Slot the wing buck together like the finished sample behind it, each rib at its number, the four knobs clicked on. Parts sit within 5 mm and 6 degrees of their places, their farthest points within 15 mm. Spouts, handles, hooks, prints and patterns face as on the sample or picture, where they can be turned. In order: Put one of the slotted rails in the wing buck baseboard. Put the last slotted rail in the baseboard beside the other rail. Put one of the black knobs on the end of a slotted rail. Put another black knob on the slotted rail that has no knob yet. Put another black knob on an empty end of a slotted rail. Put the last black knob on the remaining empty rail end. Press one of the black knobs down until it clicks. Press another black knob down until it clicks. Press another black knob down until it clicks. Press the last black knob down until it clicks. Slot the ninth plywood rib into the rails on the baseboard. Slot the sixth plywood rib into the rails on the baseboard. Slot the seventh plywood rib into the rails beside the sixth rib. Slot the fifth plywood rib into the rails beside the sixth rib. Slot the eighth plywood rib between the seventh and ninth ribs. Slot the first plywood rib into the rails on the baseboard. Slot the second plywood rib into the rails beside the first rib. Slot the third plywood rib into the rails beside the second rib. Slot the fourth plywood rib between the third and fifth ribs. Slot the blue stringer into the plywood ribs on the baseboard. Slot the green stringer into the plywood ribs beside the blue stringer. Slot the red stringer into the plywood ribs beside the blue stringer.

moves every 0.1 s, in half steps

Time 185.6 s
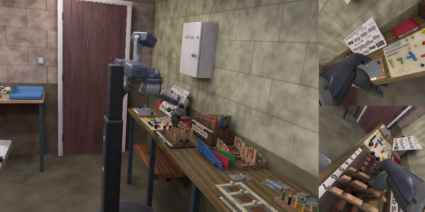C513 R541656772513599504462501592000t515540624i524555626m506554625r490542556l478542551e480586770 L460607903499600500417499444096t515512623i521394624m504394625r487393622l472396602e421615845

Rt500498499i500502499m500503499r500499506l501498505
R498502496t500491501i500507500m500508500l500499506
Rt500490501i500507500m500508501r500499504l501499507
Rt500491501i500506500r500500502
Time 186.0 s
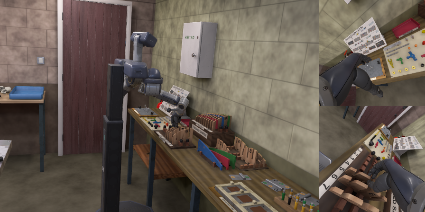C513 R541656772513599504462501592012t515534624i524561625m506561625r490541562l478540557e480587770 L460607903499600500417499444096t515512623i521394624m504394625r487393622l472396602e421615845

Ri500502500r500500502l501499503
Rr500500502
Rt500501500r500500502
Rr500500502
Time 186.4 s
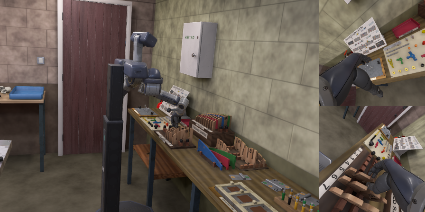C513 R541656772513599504462501592018t515530624i524563625m506563625r490541565l479539560e480587770 L460607903499600500417499444096t515512623i521394624m504394625r487393622l472396602e421615845

hold
Rr500499501
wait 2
R500476497
R504452495500502500500
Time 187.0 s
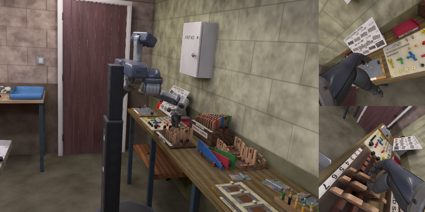C513 R541654772513599504461501592017t515531624i524563625m506563625r490540566l479539560e480586770 L460607903499600500417499444096t515512623i521394624m504394625r487393622l472396602e421615845

R520436480501510498500e514466508
R541434461501518498500e536466512
R562454444501526498500e563482509
R577482433500532497500e579500504
